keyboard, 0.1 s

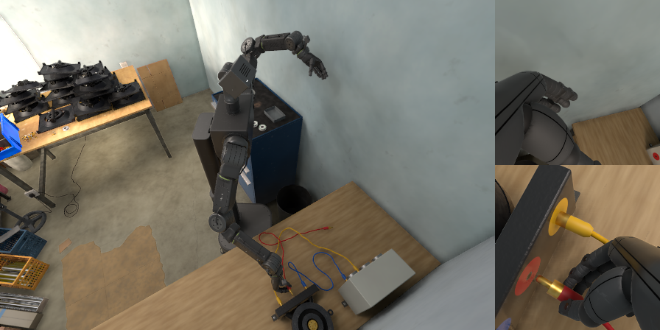R 90 1242 259, 74 67 -7, -64 66 -39, 10, tips 13 26 105, 20 49 105, 6 49 105, -9 36 47, -18 35 43. L 293 625 1059, 12 54 -83, -86 -36 -36, 81, tips 13 10 103, 18 -89 104, 3 -89 105, -11 -90 102, -24 -88 86. Base. Camera 1296, -6 77 64, 100 8 0

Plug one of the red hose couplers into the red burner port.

R> d2 s3 k1 j1 x10
